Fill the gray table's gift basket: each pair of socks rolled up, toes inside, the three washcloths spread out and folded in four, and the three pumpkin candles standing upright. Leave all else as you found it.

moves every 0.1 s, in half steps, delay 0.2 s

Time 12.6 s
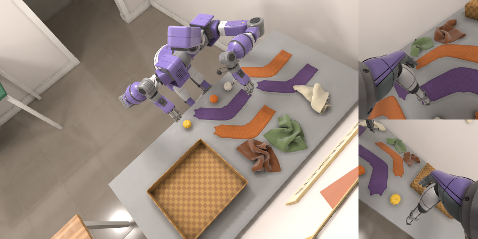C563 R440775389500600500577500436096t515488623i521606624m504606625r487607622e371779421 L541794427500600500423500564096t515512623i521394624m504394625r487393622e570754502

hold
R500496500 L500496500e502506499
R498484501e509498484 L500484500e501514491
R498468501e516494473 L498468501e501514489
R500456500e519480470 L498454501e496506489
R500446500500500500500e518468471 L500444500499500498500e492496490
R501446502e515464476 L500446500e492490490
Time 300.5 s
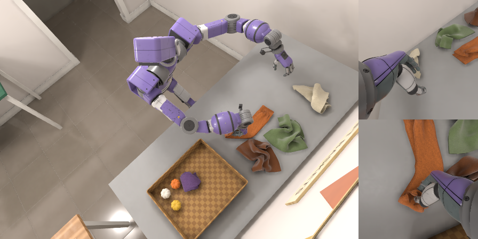C563 R524824374430571510570571491000t516543622i520558625m504555624r487553622e467769363 L601794448500600500430500571052t514487624i521420625m504420626r487419622e538759523

hold
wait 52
R500500500499500498500
R508500499498500488500
R514500497496498476500t501512495i500488496
R512498498495498468500t500509497i500490497m500498500
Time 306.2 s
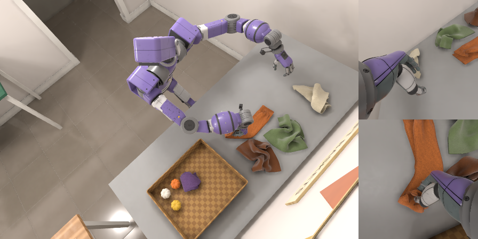C563 R524824374431571510571570490000t516543622i520558625m504555624r487553622e466769363 L601794448500600500430500571052t514487624i521420625m504420626r487419622e538759523

R504498499495500466500t500508497i500491497m500499499
R500498500497500467500t500504499i500494498m500500499r500502500
R498498501497500467500t499497501i500499499m500503501r500505500
R500498500497500465500t499490502i500503500m500505502r500508500e449512469
R498498501495500468500
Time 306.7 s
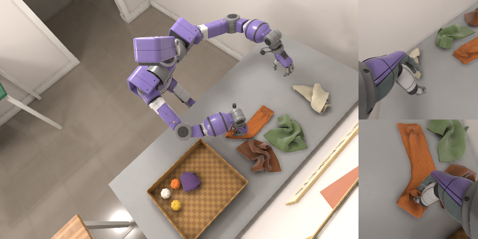C563 R527825374452587506586549488000t516543622i521557625m504555624r487553622e456772356 L601794448500600500430500571052t514487624i521420625m504420626r487419622e538759523

R500498500495500468500t499490501i500506500m500505500r500507500
R500498500496500470500t500496500i500502500m500502500r500502500
R502500499497500472500t500495500i500505500m500505500r500505500
R503500501497500473500t500498500i500502500m500503500r500502500
R504498501498500475500t500495500i500506500m500506500r500506500
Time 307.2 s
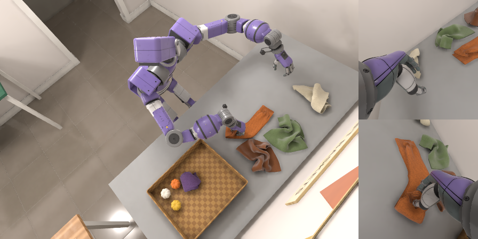C563 R528824373479598502597521487016t515531624i521562625m504562625r487563622e444776349 L601794448500600500430500571052t514487624i521420625m504420626r487419622e538759523

R504498499498500475500t500497500i500503500m500502500r500502500
R504500499498500475500t500494500i500505500m500505500r500505500
R502500499496500476500t500496500
R502500499497500486500
hold
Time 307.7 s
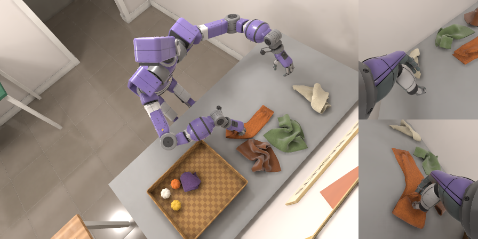C563 R530824373502600500599498487027t515526624i521568625m504568625r487568622e435780348 L601794448500600500430500571052t514487624i521420625m504420626r487419622e538759523

hold
hold
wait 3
R512502498500500494500
R525502498499500490500
R530500496499500490500
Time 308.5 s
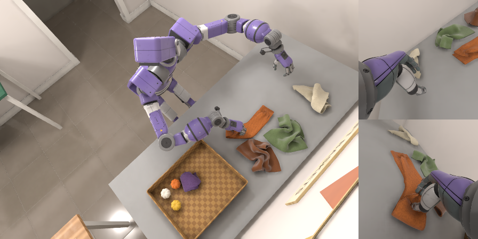C563 R531824373508600499599491487032t515523624i521570625m504571625r487571622e433781347 L601794448500600500430500571052t514487624i521420625m504420626r487419622e538759523

R531496498499500492500
R522482497
R510468499i500501500r500501500e511482494
R488466502
R468478505499500498500t500499500m500501500
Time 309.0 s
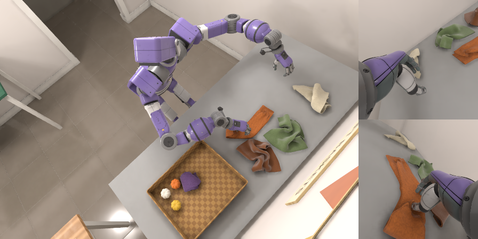C563 R538822372515599498598485487032t515523624i521570625m504571625r487571622e436783349 L601794448500600500430500571052t514487624i521420625m504420626r487419622e538759523

R449488507500500494500
R441494507499500492500t500499500i500501500m500501500r500501500
R437498508499500492500
R440502510499500492500t500499500i500501500m500501500
R450508508500500494500
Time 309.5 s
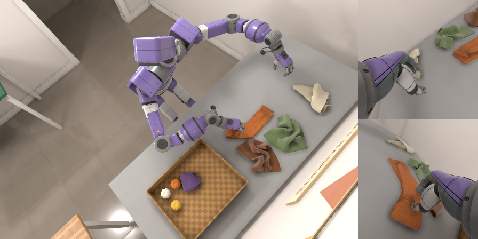C563 R527817374520598497597480487034t515522624i521572625m504572625r487572622e427781346 L601794448500600500430500571052t514487624i521420625m504420626r487419622e538759523

R461516505500500494500t500499500i500501500m500501500r500501500
R475524502498500494500
R486530503499500496500t500501500m500499500r500499500
R494532502t501500500i500499500m500499500e491508503
R500530500r500499500
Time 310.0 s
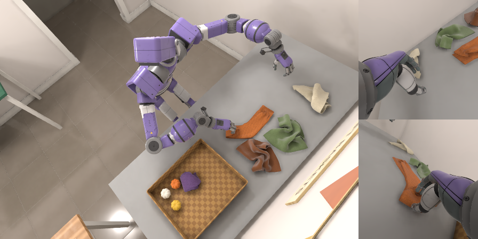C563 R517821375526597496596474487036t515521624i521573625m504573625r487573622e414783345 L601794448500600500430500571052t514487624i521420625m504420626r487419622e538759523

R502518499
hold
R500502500
hold
Rt500502500i500498500m500497500r500497500
Rt500504500i500496500m500495500r500494500
Ri500496500m500495500
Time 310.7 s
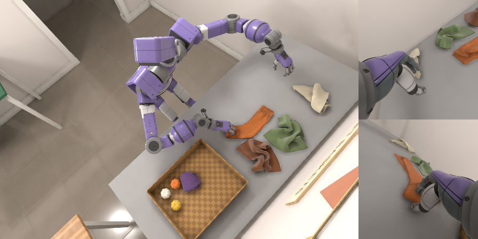C563 R517826375526597496596474487035t515522624i521572625m504572625r487572622e413785346 L601794448500600500430500571052t514487624i521420625m504420626r487419622e538759523

Rt500504500i500496500m500495500r500494500
Rt499504500i500496500m500495500r500494500
Ri500496500m500495500r500494500
Rt500504500i500496500m500495500r500494500
Rt500504500i500496500m500495500r500494500
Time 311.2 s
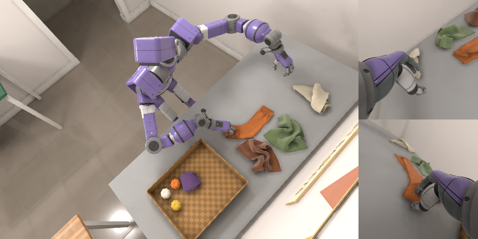C563 R517826375526597496596474487023t515527624i521566625m504565625r487564622e413785346 L601794448500600500430500571052t514487624i521420625m504420626r487419622e538759523

Rt500504500i500496500m500495500r500494500
Rt500504500i500495500m500494500r500494500
Rt500504500i500495500m500494500r500494499
Rt500504500i500495500m500494500r500493499
Rt500505500i500495500m500494499
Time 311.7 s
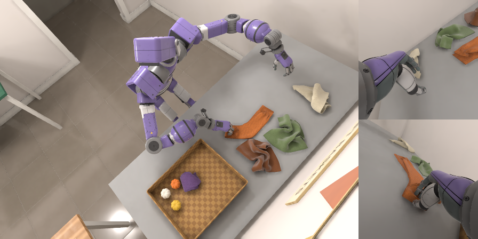C563 R517826375526597496596474487011t515532624i521560625m504557626r487554622e413785346 L601794448500600500430500571052t514487624i521420625m504420626r487419622e538759523

Rt500505500i500494500m500494499
Rt500506500i500494500m500495500
Rt500507500i499493499
Rt500508499i499493498m500497499
Rt501511497i499493498m500496498
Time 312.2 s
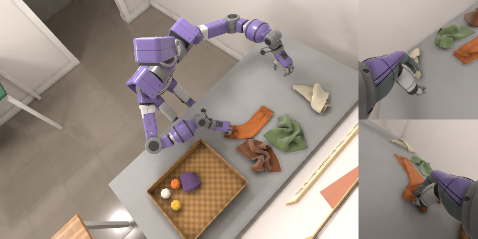C563 R517826375526597496596474487001t515535626i522553627m504549627r487547621e413785346 L601794448500600500430500571052t514487624i521420625m504420626r487419622e538759523

Rt501517494i499491497m501494497
Rt502521492i499488495m501493496
hold
hold
Rm501494497
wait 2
R506492500503498514500
R510484499503498528500
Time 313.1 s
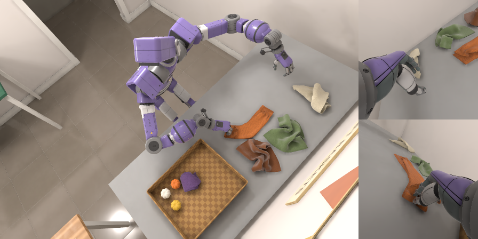C563 R517826375526597496596474487000t515537626i522552626m504548626r487547621e413785346 L601794448500600500430500571052t514487624i521420625m504420626r487419622e538759523

R515478499503496535500
R513480500503496535500
R515478499503494533500
R517478501503492533500t501520493i498489496
R522478501503492533500
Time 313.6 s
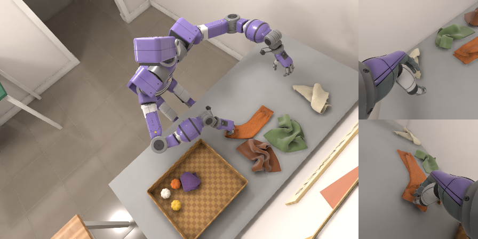C563 R518822375504600499599496489000t515537626i522551626m504548626r487547621e424779344 L601794448500600500430500571052t514487624i521420625m504420626r487419622e538759523

R523480501503492533500
R526480502503490533500
R528484503500488532500
R530488502499486530500
R533492504499484528500
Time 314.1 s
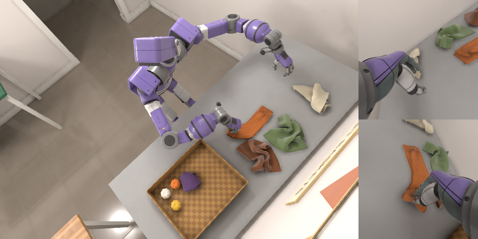C563 R523817376475597501597525497000t516538625i522550626m504548626r487547621e442772347 L601794448500600500430500571052t514487624i521420625m504420626r487419622e538759523

R533494504499484528500
R533496504498484526500
R533500504497484522500
R533504504496482520500
R533508504496484518500
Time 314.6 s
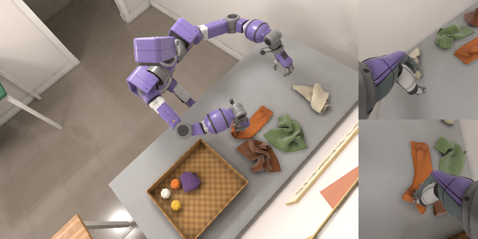C563 R530815376451587496586549509000t516538625i522550626m504548626r487547621e461766356 L601794448500600500430500571052t514487624i521420625m504420626r487419622e538759523

R533510504496486514500
R528514503495488510500
R527516504496488508500
R522522503497492505500
R518526502499496503500e528492545
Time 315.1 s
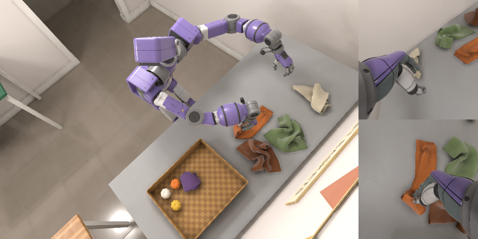C563 R538816377439578486576562519000t515538625i522550626m504548626r487547621e476761372 L601794448500600500430500571052t514487624i521420625m504420626r487419622e538759523

R515528501e519492538
R513524500
R506516500
hold
R502502499
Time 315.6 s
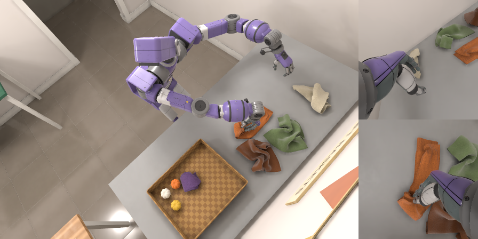C563 R542823377438576483573565521000t515538625i522550626m504548626r487547621e483759384 L601794448500600500430500571052t514487624i521420625m504420626r487419622e538759523

hold
hold
hold
hold
R506500500504498486500t501517494i498491496m500495497
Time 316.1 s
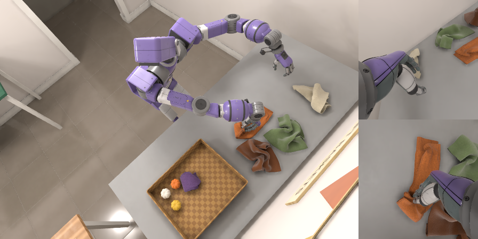C563 R542824378438576483573564521000t515538625i522550626m504548626r487547621e483760385 L601794448500600500430500571052t514487624i521420625m504420626r487419622e538759523

R509500501507498472500t500512496i498495498m500499498r500502500
R504498501509500465500t500501498i499507501m500508499r500509500
R501498502511500465500t500504499i500502500m500504500r500505500
R499498503511500465500t501499499i500511501m500509500r500508501
R498500501512500466500t501501499i500508499m500503500r500503501
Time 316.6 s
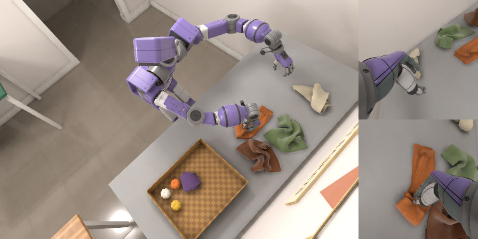C563 R544824378454588486584548524000t514537625i521551626m504552625r487552621e476763372 L601794448500600500430500571052t514487624i521420625m504420626r487420622e538759523

R499498498512500466500t501495499i500514498m500507500r501507500
R499498498511500469500t500498500i500502499m500501500r501502500
R500496500508502474500t500493500i500504500m500506500r500506500
R501496502507504477500r500505500e464510476
R501496502508504478500t500491500i500507500m500509500r500509500
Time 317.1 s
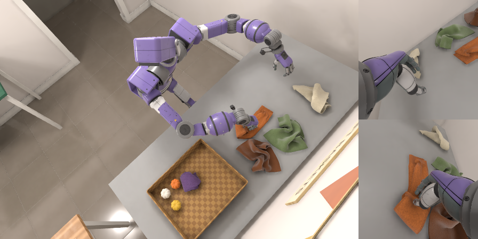C563 R545823378482598494594519528011t515534624i521562625m504559625r488560622e461769357 L601794448500600500430500571052t514487624i521420625m504420626r487419622e538759523

R500496500506502479500t500497500i500502500m500503500r500503500
R500494500506502479500t500494500i500506500m500507500r500506500
R499488498507504477500t500497500i500502500m500503500r500503500
R495474497507506477500t500495500i500504500m500504500r500504500
R491462497505506477500i500503500m500502500r500503500 L500500500
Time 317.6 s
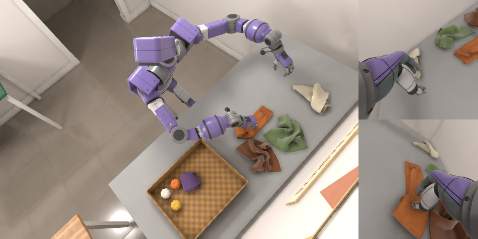C563 R546822379501600500597499525028t515526624i521568625m504569625r488569622e452773352 L601794448500600500430500571052t514487624i521420625m504420626r487419622e538759523

R475466494504510482500m500502500
R457482491504512486500t500498500i500502500m500502500r500502500
R445494487503514491500
R443500488502514493500t500498500i500501500m500502500r500501500
R447504488502514493500r500501500
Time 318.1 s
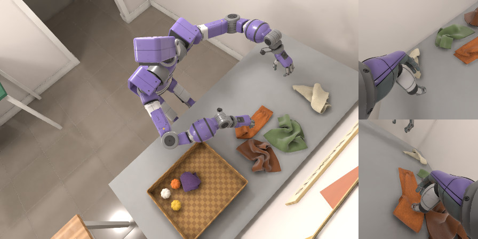C563 R540815377518598503597482517036t515522624i521572625m504572625r488573622e439775347 L601794448500600500430500571052t514487624i521420625m504420626r487419622e538759523

R454510490501510491500i500501500r500501500
R470522493501506489500m500501500r500501500
R485528499501502489500
R494522502
hold
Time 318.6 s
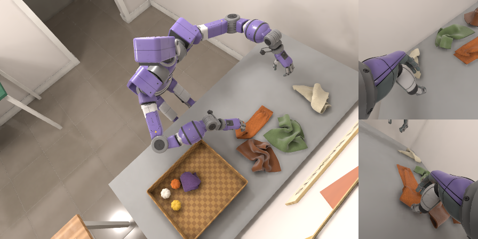C563 R530818374527596502596473507039t515520624i521574625m504574625r488574622e424779344 L601794448500600500430500571052t514487624i521420625m504420626r487419622e538759523

R502502499500500500500
hold
R500500500
R497500499 B500501500
R497500497 B500502500
R496500495 B501503500
R494500494 B501504501
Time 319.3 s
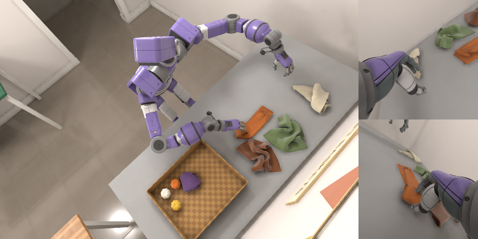C563 R529820374528596502596472507039t515520624i521574625m504574625r488575622e422781345 L601794448500600500430500571052t514487624i521420625m504420626r487419622e538759523

R490500491 B501505501
R490500491 B501507501
R488500489 B502508500
R487500487 B502509500
R484500484e482488491 B502509501
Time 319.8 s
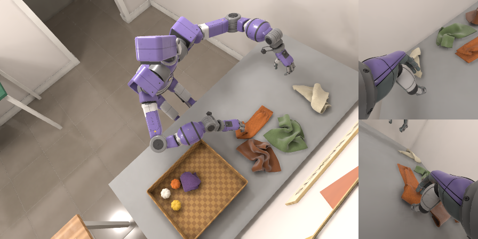C563 R529819374528596502596471508039t515520624i521574625m504574625r488575622e422780346 L603794450500600500429500571052t514487624i521420625m504420626r487419622e540759525

R482500483e480486490 B502511501
R479500482500502500500e476486491 B502512501
R481500481 B503513501
R479500482 B503513502
R478500478 B503514502
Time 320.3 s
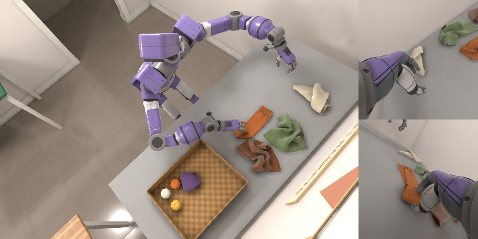C563 R529820374528596502596471507039t515520624i521574625m504574625r488575622e421778348 L607794454500600500429500571052t514487624i521420625m504420626r487419622e544759529

R475500477 B503515501
R476500479 B503515501
R475502477 B503516501
R473500475 B503517502
R473500475500502500500 B504517502
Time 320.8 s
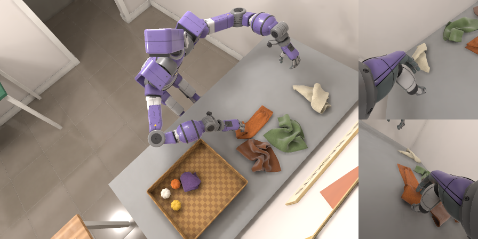C563 R529819374528596502596471507039t515520624i521574625m504574625r488575622e420774351 L613794461500600500429500570052t514487624i521420625m504420626r487419622e549759534

R473500475 B504517502
R471500472 B504517501
R472500474 B503517501
R472500474 B503517502
R472500474 B504518502
